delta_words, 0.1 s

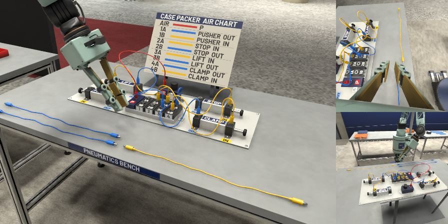R -153 434 821, 51 84 -18, -51 12 -85, 21. Camera 567, 1 49 87, 100 -3 0

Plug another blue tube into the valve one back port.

R left 47 down 12 away 11 tipnear 7 ccw 3 tipright 4
